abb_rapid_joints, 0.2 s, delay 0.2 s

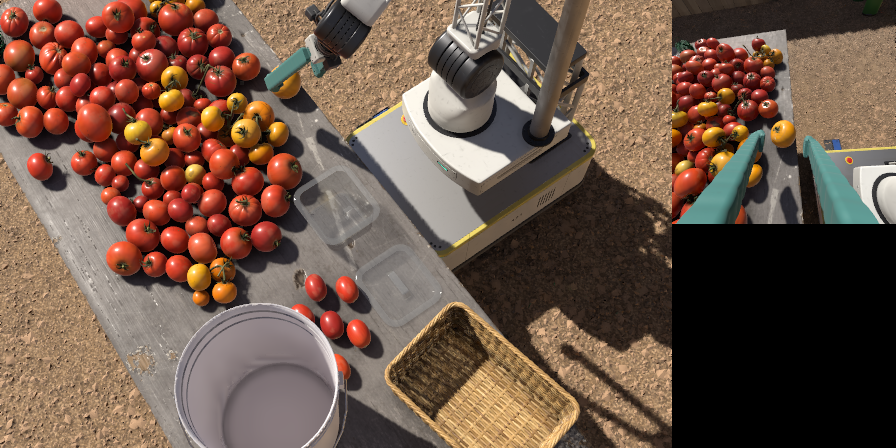R joints -4 -10 135 -35 57 124, 466 -172 133, 8 -48 -88, -98 14 -17, 96. Torso joints 159. Camera 974 955 1895, -18 -38 -91, -82 56 -7
MoveAbsJ [-3.5,-9.9,134.6,-34.8,57.3,124.0], vmax, fine, tool0;
g_MoveTo 96.3;
Set_torso [159.4];

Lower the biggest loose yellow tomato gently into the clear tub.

MoveAbsJ [-0.9,-7.6,137.8,-38.9,51.8,126.3], vmax, fine, tool0;
